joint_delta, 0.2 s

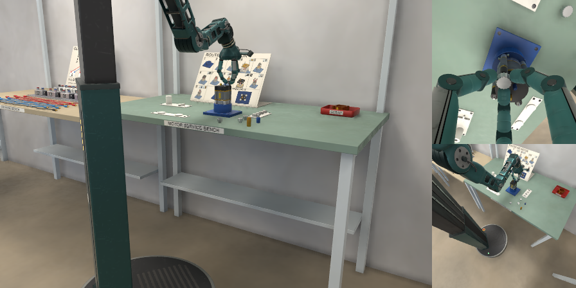R joints -40 29 81 -9 -71 -167, 490 323 1003, 0 0 -100, -89 -45 0, 20, tips 0 -20 152, 16 9 152, -15 9 152. Torso joints 826. Base. Camera -228 -1204 1166, 38 89 -26, 92 -39 0

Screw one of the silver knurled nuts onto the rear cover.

R498501499489498517482t500511495i485492491m514492491 B500500500
